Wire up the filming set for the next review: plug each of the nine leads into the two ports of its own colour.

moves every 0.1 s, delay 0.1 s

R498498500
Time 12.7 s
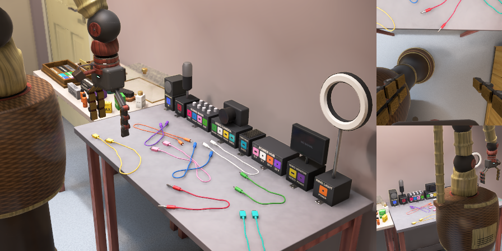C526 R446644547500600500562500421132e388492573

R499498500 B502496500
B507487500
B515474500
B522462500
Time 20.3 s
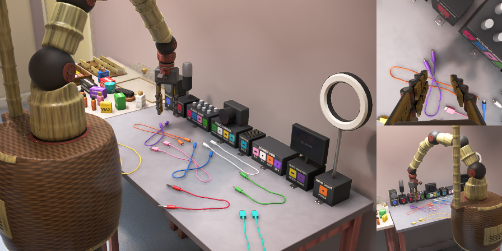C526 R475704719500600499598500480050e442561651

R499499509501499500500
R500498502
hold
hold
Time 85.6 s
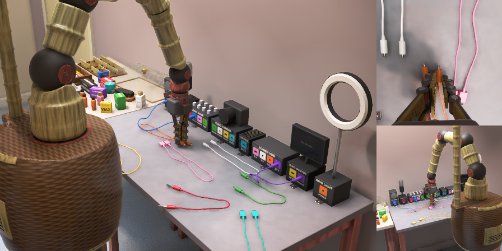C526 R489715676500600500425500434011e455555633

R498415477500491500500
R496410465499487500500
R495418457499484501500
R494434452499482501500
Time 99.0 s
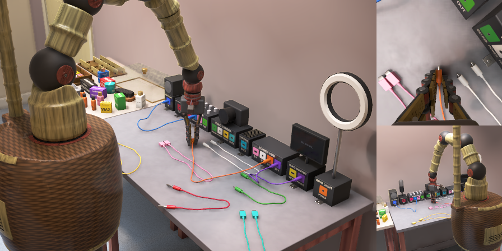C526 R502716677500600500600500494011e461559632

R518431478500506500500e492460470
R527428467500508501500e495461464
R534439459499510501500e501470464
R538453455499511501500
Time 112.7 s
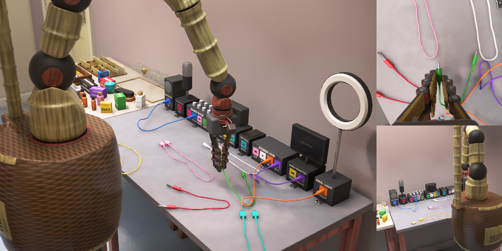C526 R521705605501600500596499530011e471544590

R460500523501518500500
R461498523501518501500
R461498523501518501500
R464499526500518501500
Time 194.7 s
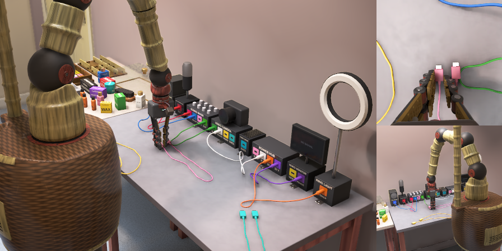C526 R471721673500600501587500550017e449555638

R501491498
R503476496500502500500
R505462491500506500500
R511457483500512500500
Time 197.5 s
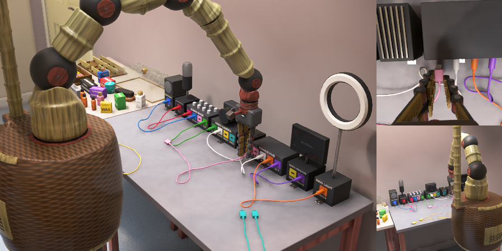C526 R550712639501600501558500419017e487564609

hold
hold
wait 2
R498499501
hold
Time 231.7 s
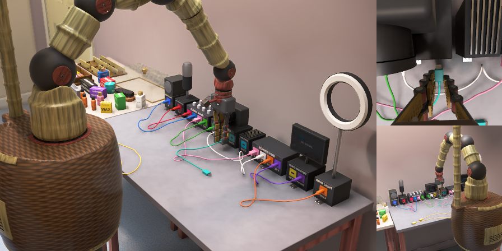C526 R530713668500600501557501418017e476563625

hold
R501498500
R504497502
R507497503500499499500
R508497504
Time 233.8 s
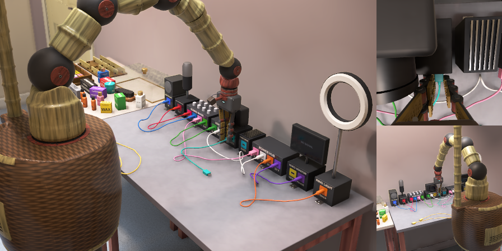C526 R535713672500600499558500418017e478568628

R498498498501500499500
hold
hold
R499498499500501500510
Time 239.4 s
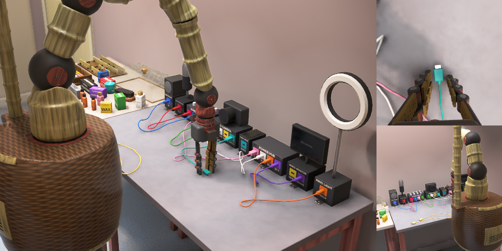C526 R513721626501600500414501448032e475556606

hold
R498501499500500501470
R497501498
hold
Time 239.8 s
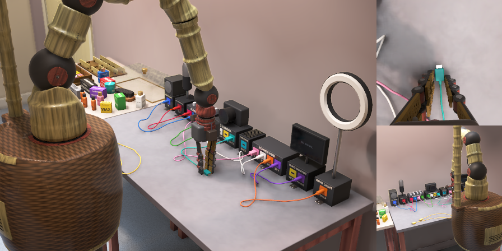C526 R513721626501600500414501448022e475556606

hold
hold
hold
hold
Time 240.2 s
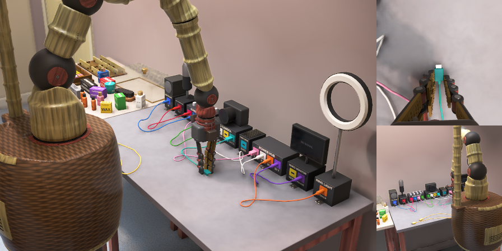C526 R513722626501600500414501448018e475556606

hold
hold
R498494498
R498486499
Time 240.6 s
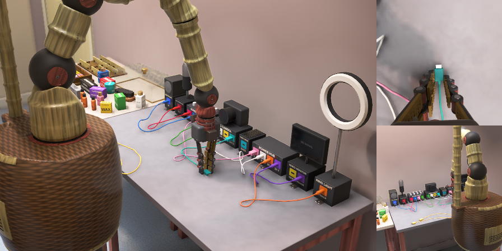C526 R513722626501600500414501448017e475556606

R502472502500495499500
R505462505500489500500
R511463511500478500500
R517471517500468501500
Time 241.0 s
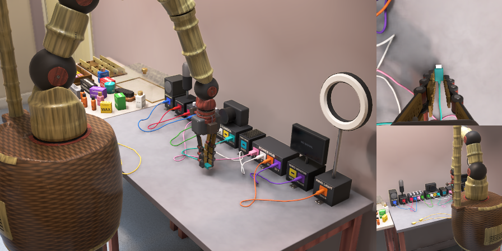C526 R514713626501600500418501443017e471549605

R522485522500458501500
R525493525500454500500
R525498526500452500500
R525498526501452499500
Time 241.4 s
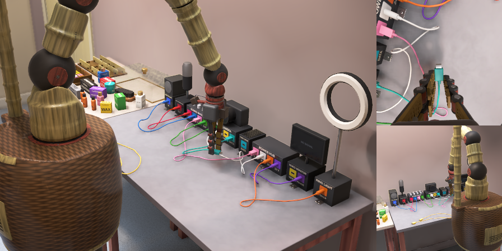C526 R522705635500600500458500409017e472548607

R525498525501451500500
R524499524501452499500
R523502522500458499500
R520507520500466499500
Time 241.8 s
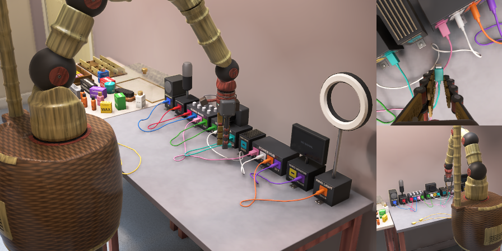C526 R533706647500600500531500405017e476554613

R516512515500477500500
R511515510501487500500
R506514504501495499500
R503509501
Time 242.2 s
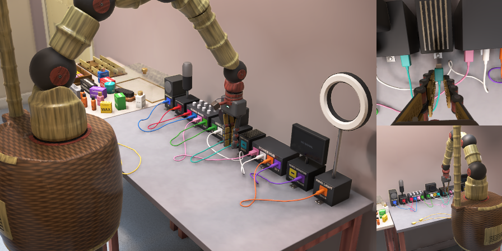C526 R539711653500600500557500418017e480562617

R501503500
R499500500500500500500
hold
hold
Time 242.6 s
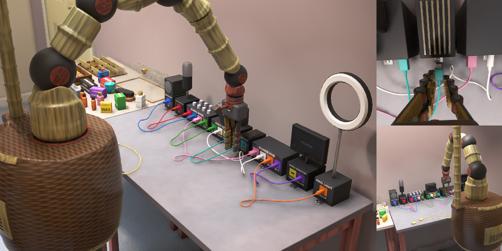C526 R539713653501600500557500418017e481563617

hold
R503498501500499500500
R507498503
R509498505
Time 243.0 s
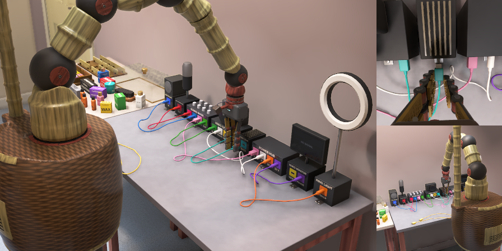C526 R541713654501600500558500418017e481564617

R508498505
R506498504501500500500
R505497503
R504497503
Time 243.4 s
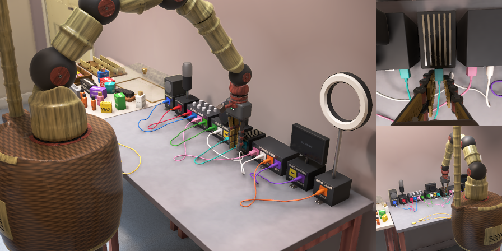C526 R543713656500600501558500418017e483565618

R505497503501500499500
R507496505501500498500
R510495506501500497500
R512495507
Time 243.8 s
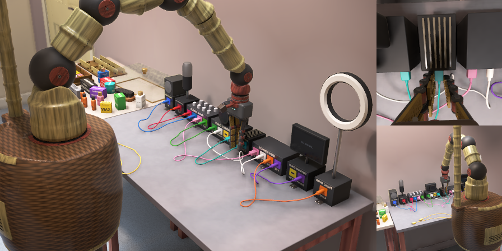C526 R544713657500600500558500418017e483566619

R513494508502500497500
R515493509503500496500
R517492511
R518492512504500495500
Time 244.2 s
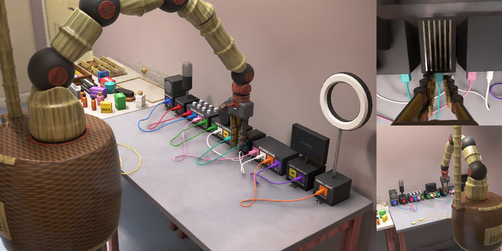C526 R545713657499600500558501419017e484568619

R517492511
R511494507503500496500
R505496503502500497500
R500497500501500498500
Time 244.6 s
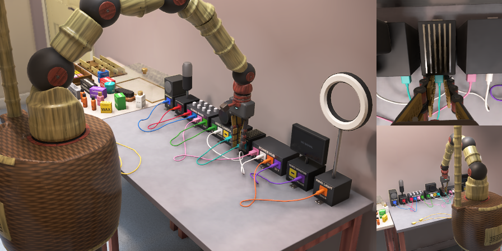C526 R546713657499600501558501419017e484568619

R496499497500500498500
R495499497500500499500
hold
hold
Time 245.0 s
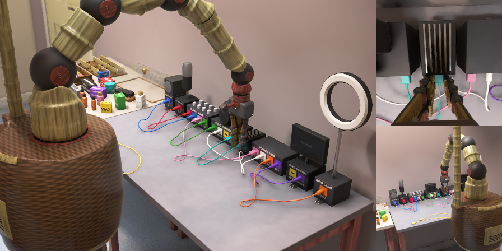C526 R546713657501600501558500419017e483566619

R497499498500500501510
R498498498500500501508
hold
hold
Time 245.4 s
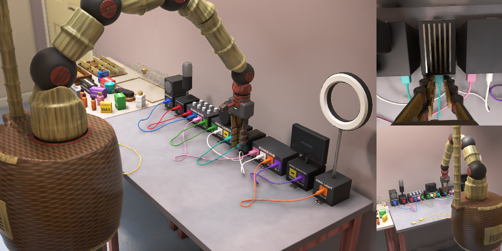C526 R545713657500600501558501419021e483566618

hold
R500499500
hold
hold
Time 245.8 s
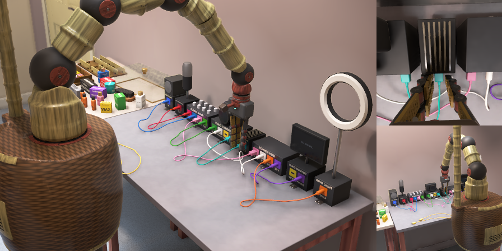C526 R545713657500600501558501419025e483566618

hold
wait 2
R497492498
R494484496
R489470493
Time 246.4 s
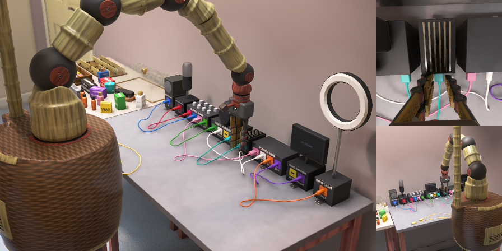C526 R545712657500600501558501419025e482564618

R481460490500499500525
R472456492500495500500
R462461497499491500500
R453473506499486500500
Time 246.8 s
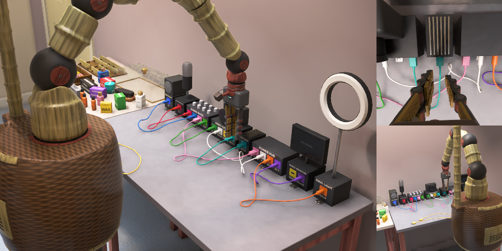C526 R537697654501600501561501421025e473549614

R447485513499483501500
R443495516500480501500
R445498517500479501500
R444499517500479501500
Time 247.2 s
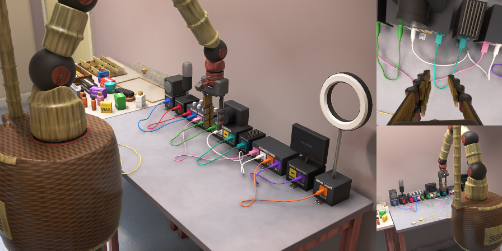C526 R516692659501600501578500438046e460541616

R445498517500479501500
R444498516500479501500
R445498516500480501500
R445499517500480501500
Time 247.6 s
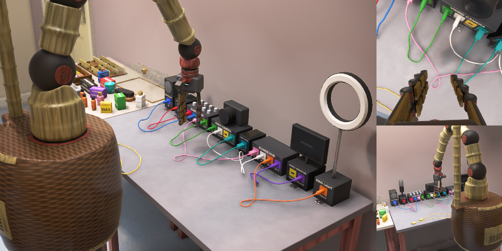C526 R494692665501600500593499463050e449536620

R445499517501479501500
R445499516501479501500
R446498516501480501500
R446498517500480501500
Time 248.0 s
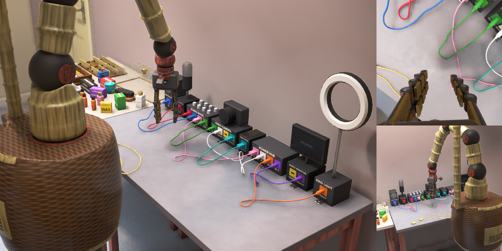C526 R474692671501600501599499487050e440534623

R445499517500479501500
R445499517500479501500
R445499516500479501500
R445498517501480501500
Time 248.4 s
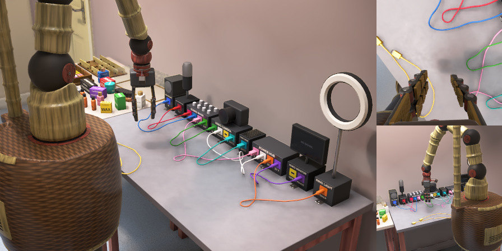C526 R449692679501600500598499519050e426533628

R445498517501479501500
R445498517500479501500
R445499517500479501500
R446501518500480501500
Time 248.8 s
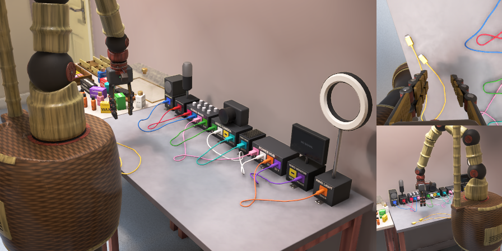C526 R427692685501600500588499547050e414533632

R448505517501481502500
R456514514501484502500
R467523510501488501500
R481524506500492501500
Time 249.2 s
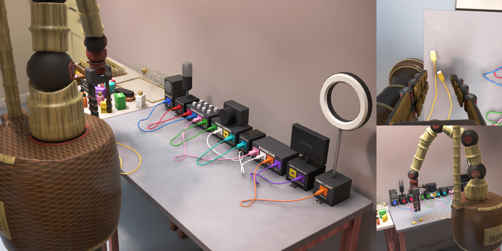C526 R407696691500600500574499567050e404537638

R491518503
R497509501
hold
hold
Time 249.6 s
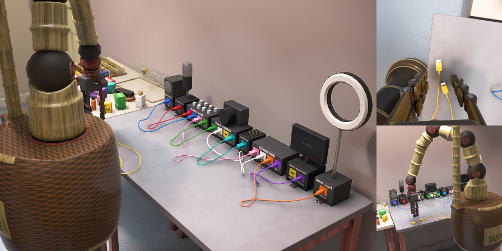C526 R404703693500600500571500571050e403541642

hold
hold
hold
hold
R501498498
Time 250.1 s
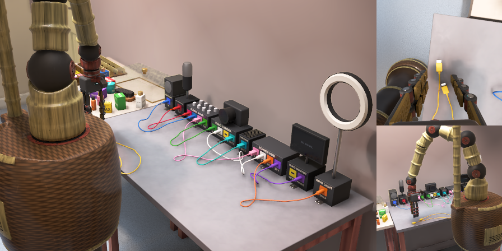C526 R404703693500600500571500571050e403541642

hold
hold
hold
R500506498500501500482
R500516498500503500500
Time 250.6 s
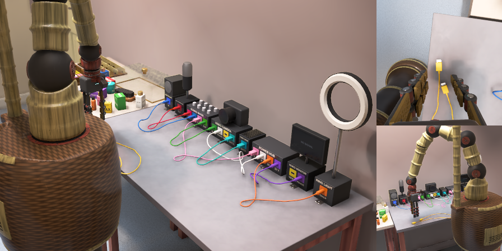C526 R404703693500600500571500571050e404542642

R500531497500504500500
R500539499501504499500
R500536498
R499525498501501500500
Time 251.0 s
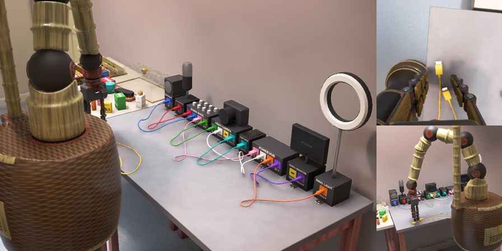C526 R404716693500600500574500567043e403552649

R500512498
R500505499
R500501499
hold
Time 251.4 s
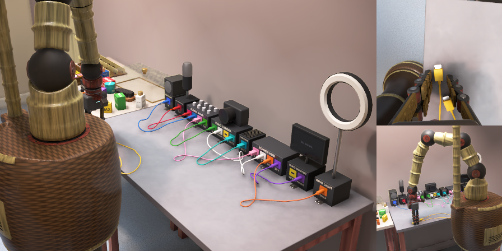C526 R404721692500600501575500567032e404555651

hold
R500501499500500500490
R500501499500500500490
R500501499500500500490
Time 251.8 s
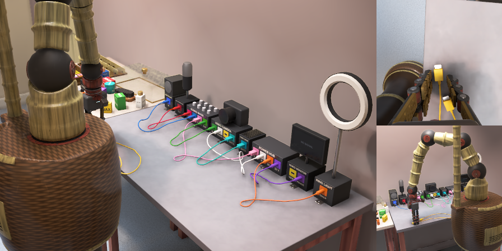C526 R404721692500600501575500567032e404555651

hold
R499500498500500500490
R499500497500500500477
hold
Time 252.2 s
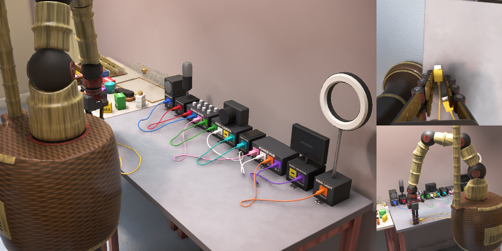C526 R404721693500600501575500567022e404555651

hold
hold
hold
hold
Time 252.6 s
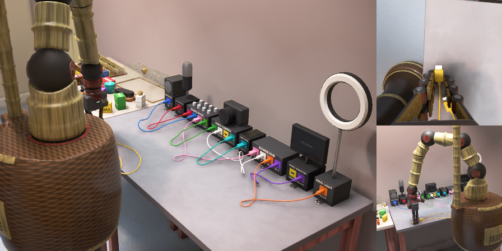C526 R404722693500600501575500567017e404555651

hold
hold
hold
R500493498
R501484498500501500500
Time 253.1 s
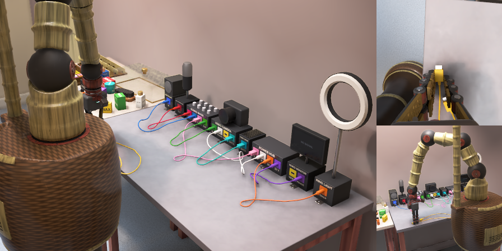C526 R404721692500600500575500567017e404555651

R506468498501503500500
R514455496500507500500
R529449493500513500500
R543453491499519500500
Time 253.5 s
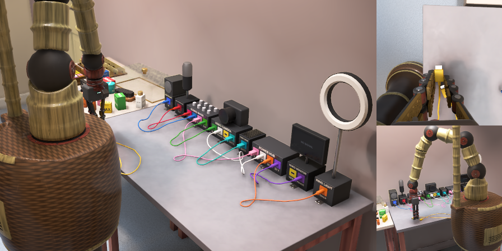C526 R409706691500600502581499559019e407543642

R553467489499523500500
R558480489499526499500
R559491488499527499500
R559496489500527499500
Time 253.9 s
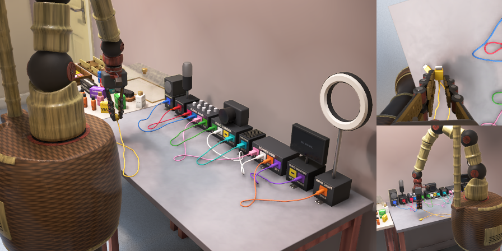C526 R432697688499600501596500529017e419537635

R559498488500527499500
R560499487500527499500
R560499488499527499500
R560499488499527499500
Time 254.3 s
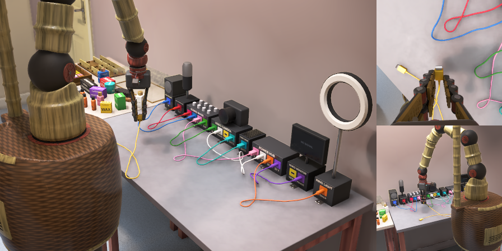C526 R455697684499600501600501493017e432538633

R560499488499527499500
R560499488500527499500
R560499488500527499500
R560499488500527499500
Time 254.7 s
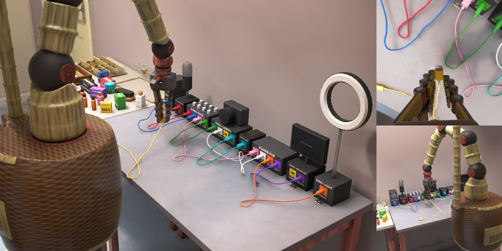C526 R479697681500600501590501457017e445541630

R560499488500526499500
R560499488500526499500
R560499488500525499500
R559500489499522499500
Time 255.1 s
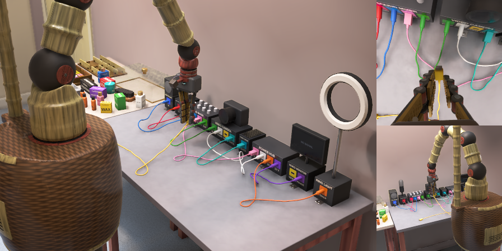C526 R503697677500600501570501428017e457546627

R553506491500516499500
R544516493500509499500
R531528496500504499500
R519536500
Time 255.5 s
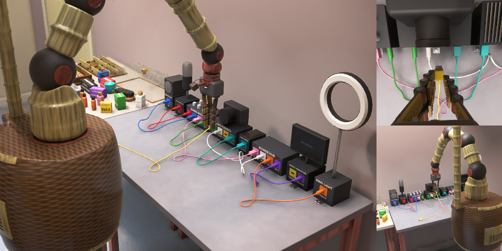C526 R522703675500600500558501418017e468555627

R509532501
R504522502
R501509500
hold
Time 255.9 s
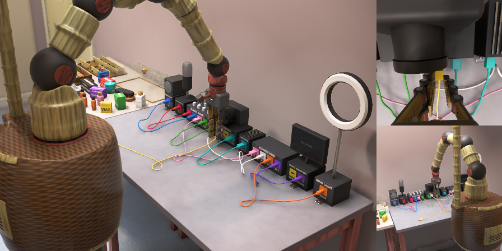C526 R524713676500600500557500418017e472563630

R499498499
hold
hold
hold
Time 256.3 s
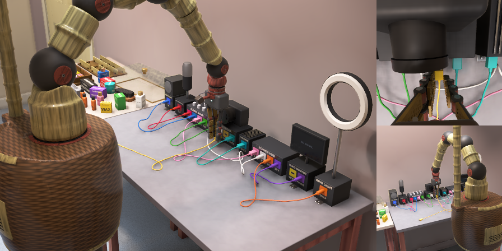C526 R524713676501600500558500418017e472563630

R500492499
R500485498
R499478493500502500500
R498477486500504500500
